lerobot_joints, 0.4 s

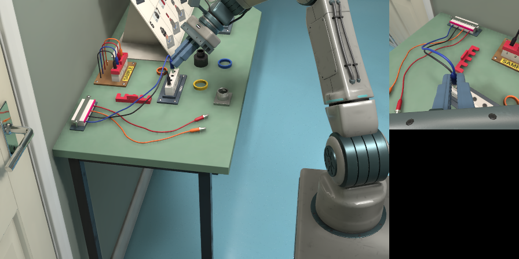R joints 69 41 19 87 47 66 63, 517 -367 109, 64 50 -58, 62 -79 -1, 8. Torso joints 421. Base. Camera 200 1034 1066, 15 -75 -64, -99 -17 -3
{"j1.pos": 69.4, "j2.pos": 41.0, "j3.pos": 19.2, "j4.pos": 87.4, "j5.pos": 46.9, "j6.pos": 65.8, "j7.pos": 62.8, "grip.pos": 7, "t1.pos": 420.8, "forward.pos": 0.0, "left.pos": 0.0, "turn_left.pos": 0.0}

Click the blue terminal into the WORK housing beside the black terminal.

{"j1.pos": 71.0, "j2.pos": 46.2, "j3.pos": 20.7, "j4.pos": 84.0, "j5.pos": 48.7, "j6.pos": 67.0, "j7.pos": 59.3, "grip.pos": 0, "t1.pos": 420.7, "forward.pos": 0.1, "left.pos": 0.0, "turn_left.pos": 0.0}
